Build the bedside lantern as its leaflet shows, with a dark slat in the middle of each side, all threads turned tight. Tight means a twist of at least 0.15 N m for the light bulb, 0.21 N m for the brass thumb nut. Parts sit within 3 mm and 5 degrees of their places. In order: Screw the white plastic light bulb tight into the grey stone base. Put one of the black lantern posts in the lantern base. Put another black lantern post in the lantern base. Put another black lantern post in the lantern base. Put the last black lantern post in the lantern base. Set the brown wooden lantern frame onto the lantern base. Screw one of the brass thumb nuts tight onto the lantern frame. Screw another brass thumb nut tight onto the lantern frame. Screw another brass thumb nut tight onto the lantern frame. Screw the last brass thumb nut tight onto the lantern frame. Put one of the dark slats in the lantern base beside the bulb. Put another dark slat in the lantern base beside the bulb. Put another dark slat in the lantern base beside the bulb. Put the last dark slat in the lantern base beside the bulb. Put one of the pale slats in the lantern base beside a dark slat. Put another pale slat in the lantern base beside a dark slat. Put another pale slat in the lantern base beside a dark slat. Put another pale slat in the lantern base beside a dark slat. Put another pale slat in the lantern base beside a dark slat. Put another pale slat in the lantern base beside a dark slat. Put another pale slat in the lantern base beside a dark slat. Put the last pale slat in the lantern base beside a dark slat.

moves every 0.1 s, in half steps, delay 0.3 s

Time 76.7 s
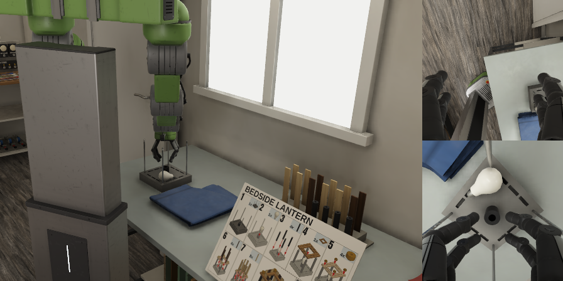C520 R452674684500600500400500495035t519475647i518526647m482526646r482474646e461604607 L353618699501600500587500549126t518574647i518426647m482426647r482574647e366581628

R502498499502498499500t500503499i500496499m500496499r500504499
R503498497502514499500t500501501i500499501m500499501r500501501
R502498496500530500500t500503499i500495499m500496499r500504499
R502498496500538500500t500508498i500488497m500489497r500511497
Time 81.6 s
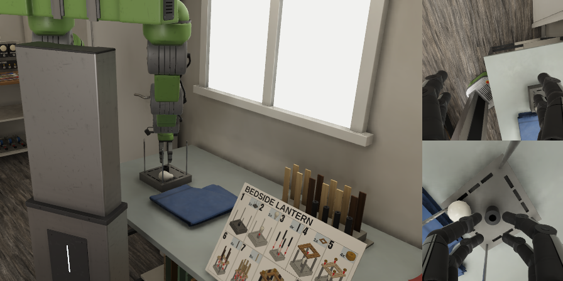C520 R452674684500600500485500599033t518475647i518524647m482524647r482476647e461606607 L353618699501600500587500549126t518574647i518426647m482426647r482574647e366581628

R500498497502458499500
R502498499502426499500
R500500497500412500500
R500498497500412500500
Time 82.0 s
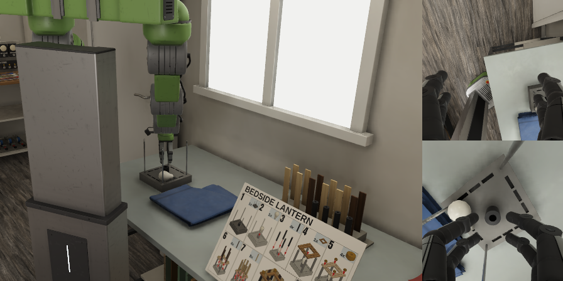C520 R452674684500600500479500598039t518472647i518528647m482528646r482472647e461606607 L353618699501600500587500549126t518574647i518426647m482426647r482574647e366581628

R503498497500412500500
R503498497499410498500
R502500496499410498500
R500498497500410500500t500504500i500497500m500498500r500503500
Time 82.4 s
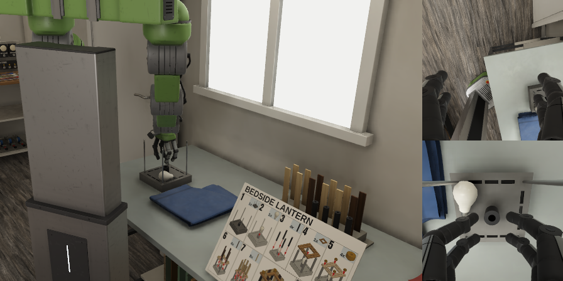C520 R452674684500600501419499559040t518472647i518528647m482528646r482472647e461605607 L353618699501600500587500549126t518574647i518426647m482426647r482574647e366581628

R500498497500410500500t500506500i500495500m500495500r500505500
R500498497502418499500r500505500
R500498497502446499500i500496500m500495500r500504500
R502498496500478500500t500504499i500495499m500495499r500506499
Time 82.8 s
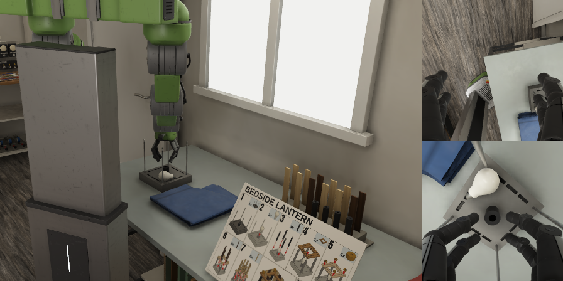C520 R452674684500600500400500503036t518474647i518527646m482527646r482473647e461605607 L353618699501600500587500549126t518574647i518426647m482426647r482574647e366581628

R502498499500494500500t501500500i500499500m500498500r500502500
Rt500502500i500498500m500498500r500502500
R500498497501514502500t500503499i500497499m500497499r500503499
R502498496501530502500t500507498i500491498m500492498r500509497
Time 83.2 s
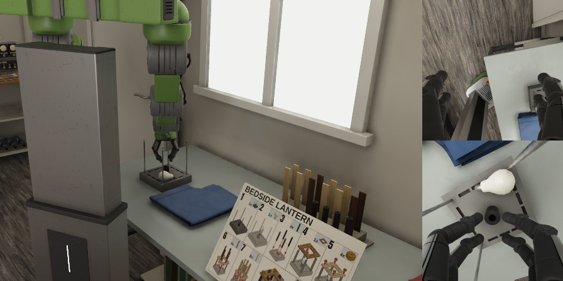C520 R452674684500600500404501470026t518480646i518521646m482521646r482479646e461604607 L353618699501600500587500549126t518574647i518426647m482426647r482574647e366581628

R502498496500538500500t500499500i500499500m500500501r500501500
R500498497500538500500t500498501r500498501
R502498499500538500500
R502498499500536500500i500502501m500501500
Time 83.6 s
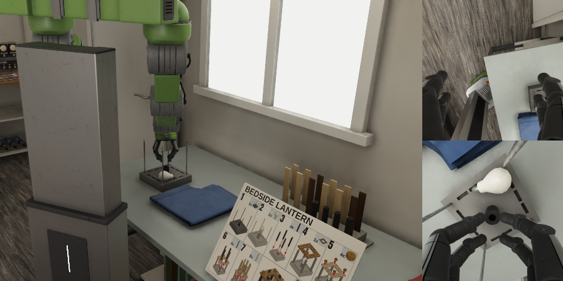C520 R452674684500600501401500484016t518484645i518516645m482516645r482484645e461605606 L353618699501600500587500549126t518574647i518426647m482426647r482574647e366581628

R502498499500522500500
hold
hold
R508488491501482502500t500499500i500501500m500501500r500499500
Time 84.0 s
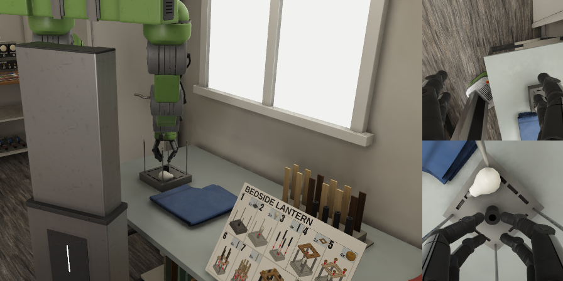C520 R452674684501600500401500511023t518481647i518519646m482519647r482481646e461605607 L353618699501600500587500549126t518574647i518426647m482426647r482574647e366581628

R512478487501460502500t500498500m500502500r500498500
R516478481500442500500
R520486477500428500500i500501500
R523494478500422500500i500501500
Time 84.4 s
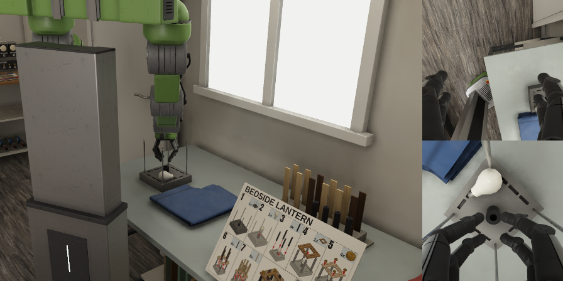C520 R453672683500600501400500503024t518480647i518520647m482519646r482481646e461605606 L353618699501600500587500549126t518574647i518426647m482426647r482574647e366581628

R521496479500420500500t500499500i500501500m500501500r500499500
R521498479500418500500i500501500
R523500478500418500500t500499500i500501500m500501500r500499500
R523500478502418499500i500501500
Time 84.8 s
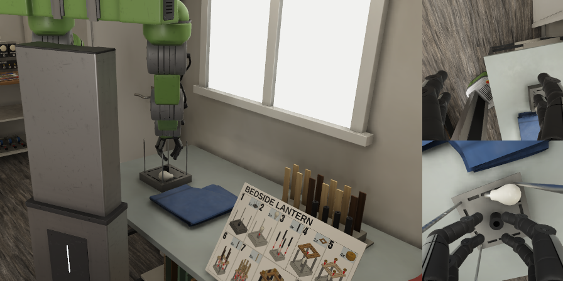C520 R457670679499600501417500444026t518479647i518521647m482521646r482479646e463607601 L353618699501600500587500549126t518574647i518426647m482426647r482574647e366581628

R521498479502418499500t500499500i500501500m500501500r500499500
R520498477500418500500i500501500
R520502477500424500500t500499500i500502500m500502500r500498500
R517514483500440500500i500501500m500501500r500499500
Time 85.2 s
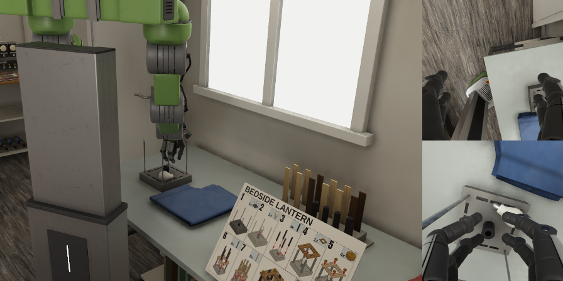C520 R461670675499600501458501409028t518478647i518522647m482522647r482478646e465608597 L353618699501600500587500549126t518574647i518426647m482426647r482574647e366581628

R512528490500458500500t500498500i500502500m500502500r500498500
R506540495499478498500
R502548496
R500548497i500501500m500501500r500499500
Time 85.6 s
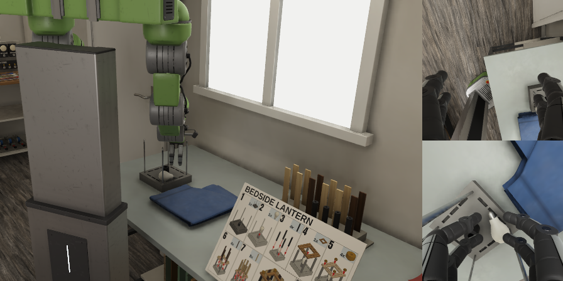C520 R465673671499600500510500400031t518477647i518523647m482523647r482477647e466609594 L353618699501600500587500549126t518574647i518426647m482426647r482574647e366581628

R500542497
R500522497
R502506496
hold
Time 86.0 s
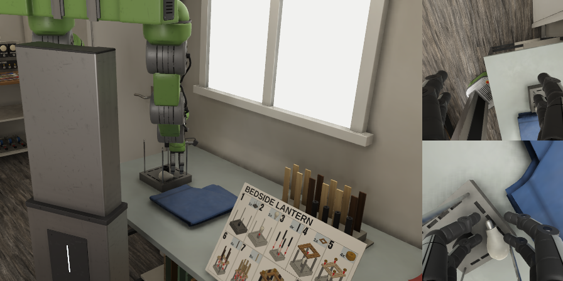C520 R465682671499600499513499401034t518475647i518525647m482525647r482475647e466610594 L353618699501600500587500549126t518574647i518426647m482426647r482574647e366581628

hold
R500506497e500514500
R499516498e500514503
R500520500
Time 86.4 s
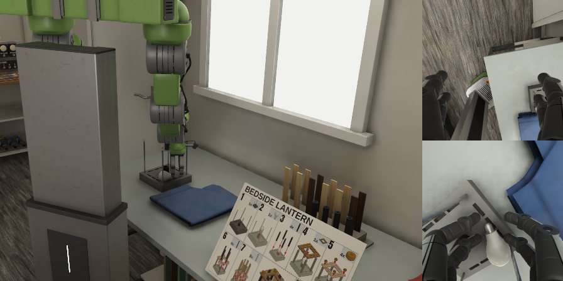C520 R466684671499600500513500401034t518475647i518525647m482525647r482475647e466611594 L353618699501600500587500549126t518574647i518426647m482426647r482574647e366581628

R502516499502500499500
R503514495
R503510492
R507504489
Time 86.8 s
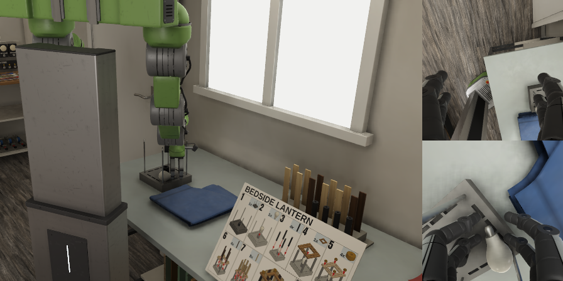C520 R465688671500600500513500401034t518475647i518525647m482525647r482475647e466613595 L353618699501600500587500549126t518574647i518426647m482426647r482574647e366581628

R508500488
R507498489
R507498489
R508500488
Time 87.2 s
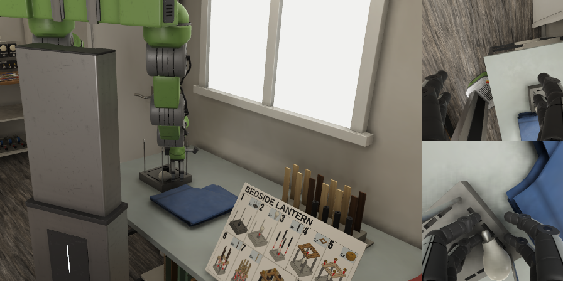C520 R466690670500600500513500401034t518475647i518525647m482525647r482475647e466613594 L353618699501600500587500549126t518574647i518426647m482426647r482574647e366581628

R508500488
R507498489
R507498489
hold
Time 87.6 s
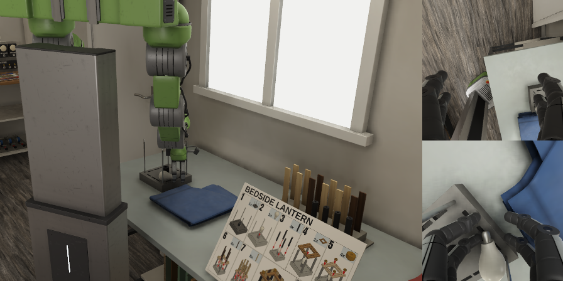C520 R468690668500600500513500401034t518475647i518525647m482525647r482475647e467614591 L353618699501600500587500549126t518574647i518426647m482426647r482574647e366581628

hold
hold
R498498504500498500500
R495498510
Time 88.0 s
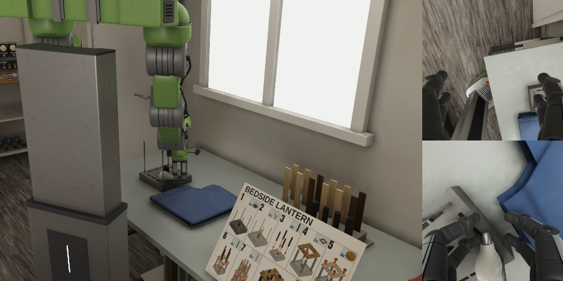C520 R468690666500600500513500401034t518475647i518525647m482525647r482475647e467615590 L353618699501600500587500549126t518574647i518426647m482426647r482574647e366581628

R492498509500498500500
R490498506500496500500
R487498500
R486498496501498502500
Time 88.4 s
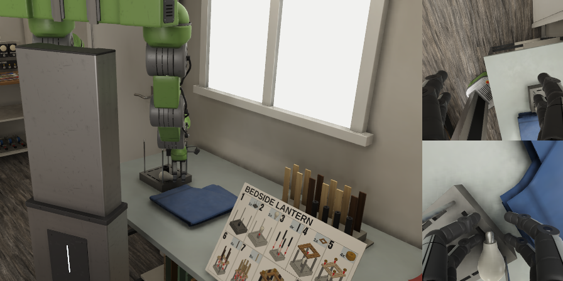C520 R468690668500600500514500401034t518475647i518525647m482525647r482475647e467614591 L353618699501600500587500549126t518574647i518426647m482426647r482574647e366581628

R492498497501498502500
hold
hold
Rt500503500i500497500m500497500r500503500
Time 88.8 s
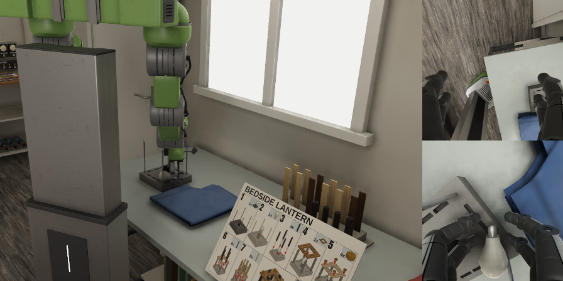C520 R465690668500600500516500401034t518475647i518525647m482525647r482475647e466614592 L353618699501600500587500549126t518574647i518426647m482426647r482574647e366581628

Rt500505500i500494500m500495500r500505500
Rt500505500m500495500
Rt500505500i500494500m500495500r500505500
Rt500505500i500494500m500495500r500505500
Rt500505500i500494500m500495500r500505500
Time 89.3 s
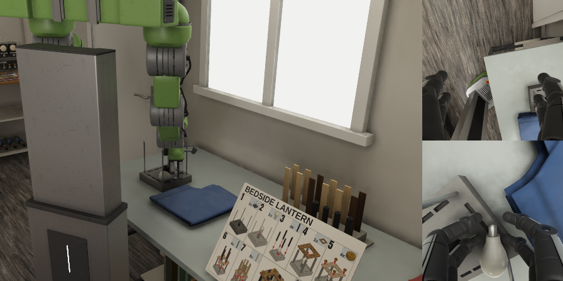C520 R465690669500600500516500401025t518480647i518521647m482521647r482479647e466614592 L353618699501600500587500549126t518574647i518426647m482426647r482574647e366581628

Rt500505500i500494500m500495500r500505500
Rt500505500i500494500m500500499r500500499
Rt500505500i500494500
Rt500505500i500494500
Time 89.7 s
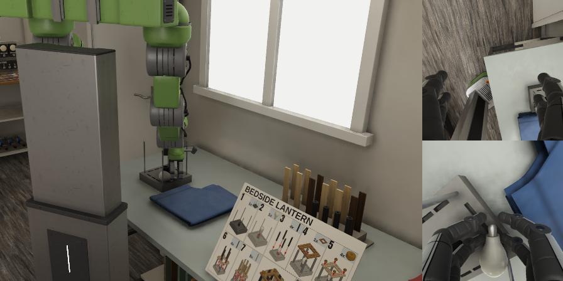C520 R465690669500600500516500401014t518485647i518515647m482518647r482482647e466614592 L353618699501600500587500549126t518574647i518426647m482426647r482574647e366581628

Rt500505500i500494500
Rt500505500m500501500r500499500
Rt500501499i500497498m500498499r500502499
Rt500505497i500491495m500491497r500509497
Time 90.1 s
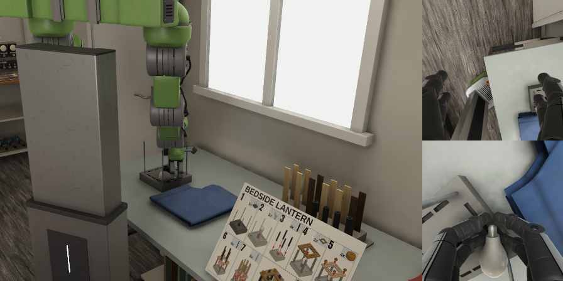C520 R465690669500600500516500401001t518491647i518508647m482519646r482481646e466614592 L353618699501600500587500549126t518574647i518426647m482426647r482574647e366581628

Rt500504498i500493497m500493499r500507499
Rt500504499
Rr500505499
hold
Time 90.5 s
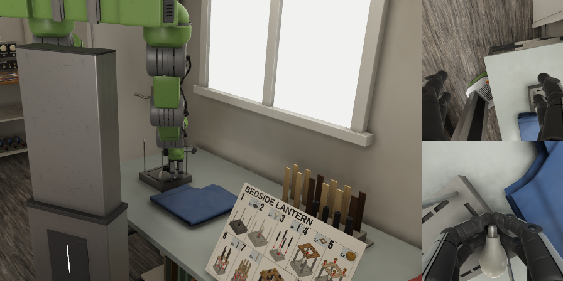C520 R465690669500600500516500401000t518493646i518505646m482517646r482483646e466614592 L353618699501600500587500549126t518574647i518426647m482426647r482574647e366581628

hold
Rt500503498i500495497
hold
hold
Ri500495498
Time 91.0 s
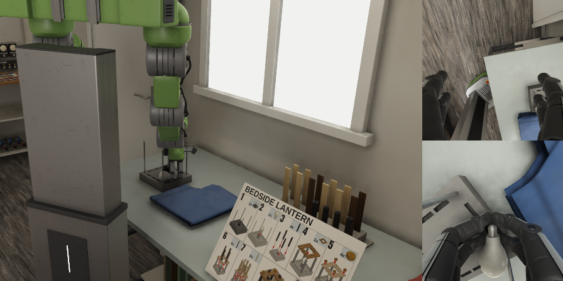C520 R465690669500600500516500401000t518493646i518505646m482517647r482483646e466614592 L353618699501600500587500549126t518574647i518426647m482426647r482574647e366581628

Rt500502499
Ri500496498
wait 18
Rt500502499
hold
hold
hold
hold
hold
hold
hold
hold
hold
hold
hold
R500498497i500497499
R500496497
R503492500
R504490502
R504486502
R504482499
R504480499
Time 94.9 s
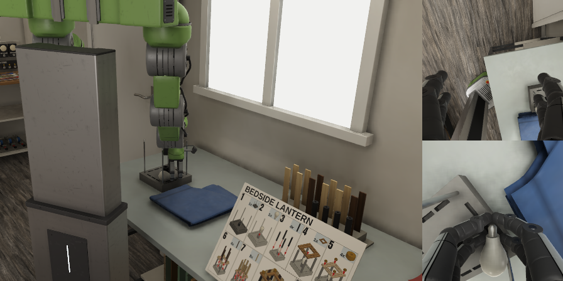C520 R465689669500600500516500401000t518493646i518506646m482517647r482483646e466614592 L353618699501600500587500549126t518574647i518426647m482426647r482574647e366581628

R502478499i500496498
R502476499
R500478497
R502486499
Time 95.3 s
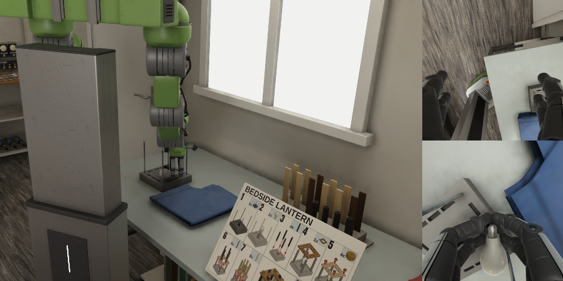C520 R465685669500600501516501401000t518493646i518506646m482517647r482483646e466613592 L353618699501600500587500549126t518574647i518426647m482426647r482574647e366581628

hold
hold
hold
R500498497
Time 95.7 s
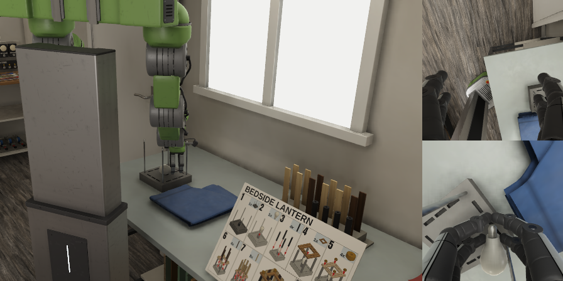C520 R465682669500600501516501401000t518493646i518505646m482517647r482483646e466613592 L353618699501600500587500549126t518574647i518426647m482426647r482574647e366581628

hold
hold
hold
hold
hold
hold
hold
hold
hold
hold
hold
hold
hold
hold
hold
hold
hold
Ri500497499
hold
hold
hold
hold
hold
hold
hold
hold
hold
hold
hold
Ri500496498
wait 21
Ri500497499
hold
hold
hold
R502484499
R500468500
R500460503
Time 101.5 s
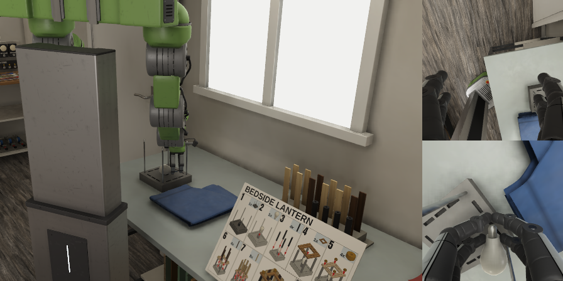C520 R465682669500600500516500401000t518493646i518506646m482517647r482483646e466613592 L353618699501600500587500549126t518574647i518426647m482426647r482574647e366581628

R497460503500498500500
R494462508500492500500
R490468513500484500500
R485472523500474500500
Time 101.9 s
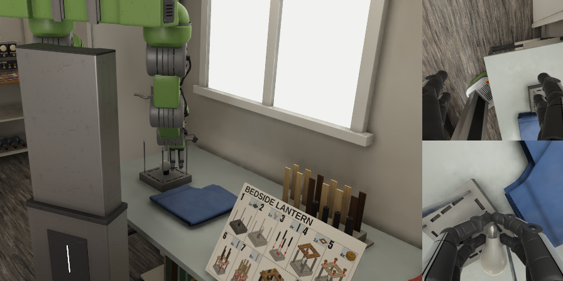C520 R465676670500600501516501401000t518493646i518506646m482517647r482483646e466612592 L353618699501600500587500549126t518574647i518426647m482426647r482574647e366581628

R480478525500468500500
R474480528500464500500
R470484526500460500500i500496498
R464490523500460500500
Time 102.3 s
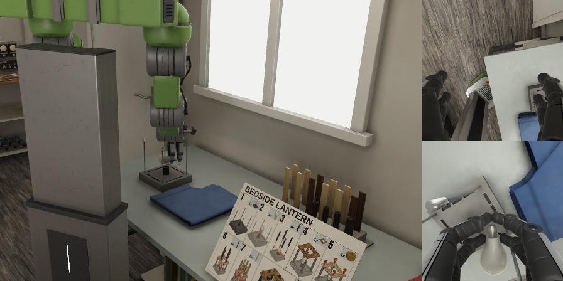C520 R463669673500600501528501404000t518493646i518506646m482517647r482483646e465609596 L353618699501600500587500549126t518574647i518426647m482426647r482574647e366581628

R459496517500462500500
R457498502500468500500
R454498487501476502500
R454500471501488502500
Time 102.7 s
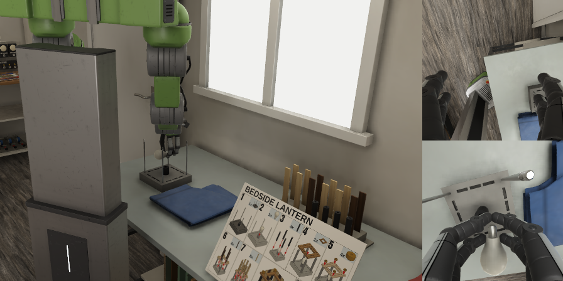C520 R455666680500600500557500418000t518493646i518505646m482517647r482483646e462603604 L353618699501600500587500549126t518574647i518426647m482426647r482574647e366581628

R455502460
R455502454
R457500453
R458502454
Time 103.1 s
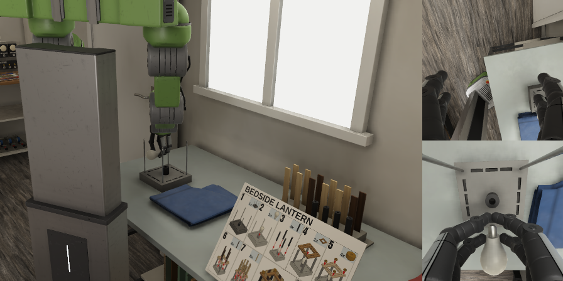C520 R445667677500600500569500427000t518493646i518505646m482517647r482483646e458605600 L353618699501600500587500549126t518574647i518426647m482426647r482574647e366581628

R455502457500498500500
R456502464500492500500
R458502473498484501500
R463502487498472501500
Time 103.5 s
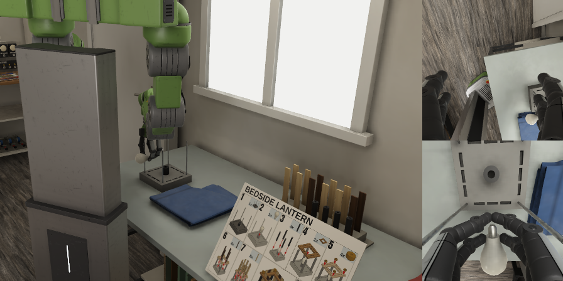C520 R436667669500600501568500427000t518493646i518505646m482517647r482483646e456608594 L353618699501600500587500549126t518574647i518426647m482426647r482574647e366581628

R467502502500464500500
R467500510500456500500
R464500513500450500500
R462500514501448502500
